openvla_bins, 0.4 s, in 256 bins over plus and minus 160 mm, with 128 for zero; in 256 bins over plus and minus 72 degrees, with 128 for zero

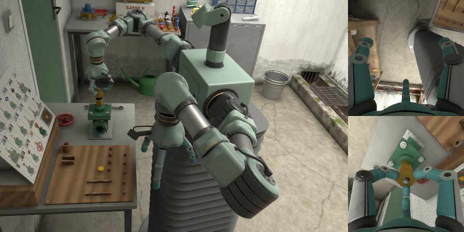R -349 -112 1429, -8 82 57, -97 7 -24, 34, tips 0 -25 132, 22 13 133, -21 13 133. L -27 131 859, -9 82 57, -73 -44 52, 142, tips 0 82 147, 71 -41 147, -71 -41 147. Base. Camera 967, 9 -81 -57

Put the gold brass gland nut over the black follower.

128 130 130 128 128 128 35 128 128 128 128 128 128 128 128 128 128 128 128 128 128 128 255 128 128 128 128 128 128 128 128 128 128 128 128
